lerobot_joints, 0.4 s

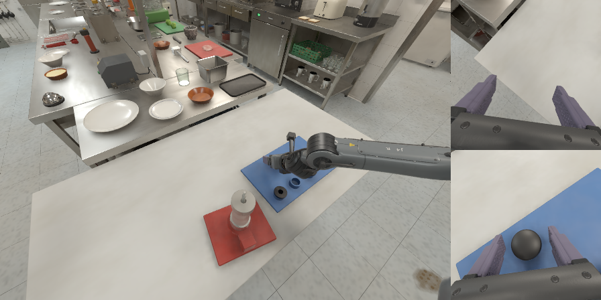R joints 109 71 -124 118 -49 -39 -36, 540 -406 46, 65 -21 -73, -30 -95 0, 72. L joints -1 117 18 105 -60 35 -105, 487 413 318, 44 -32 -84, -77 -62 -16, 94. Torso joints 336. Base. Camera 230 -33 616, 59 -28 -76, -43 -91 0
{"right_j1.pos": 108.6, "right_j2.pos": 71.0, "right_j3.pos": -123.9, "right_j4.pos": 118.0, "right_j5.pos": -49.0, "right_j6.pos": -39.3, "right_j7.pos": -36.4, "right_grip.pos": 77, "left_j1.pos": -0.8, "left_j2.pos": 116.9, "left_j3.pos": 18.2, "left_j4.pos": 105.2, "left_j5.pos": -60.2, "left_j6.pos": 35.3, "left_j7.pos": -104.8, "left_grip.pos": 100, "t1.pos": 336.4, "forward.pos": 0.0, "left.pos": 0.0, "turn_left.pos": 0.0}

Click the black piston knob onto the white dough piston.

{"right_j1.pos": 108.6, "right_j2.pos": 71.2, "right_j3.pos": -123.9, "right_j4.pos": 118.0, "right_j5.pos": -48.9, "right_j6.pos": -39.2, "right_j7.pos": -36.7, "right_grip.pos": 8, "left_j1.pos": -0.8, "left_j2.pos": 116.9, "left_j3.pos": 18.2, "left_j4.pos": 105.2, "left_j5.pos": -60.2, "left_j6.pos": 35.3, "left_j7.pos": -104.8, "left_grip.pos": 100, "t1.pos": 336.4, "forward.pos": 0.0, "left.pos": 0.0, "turn_left.pos": 0.0}
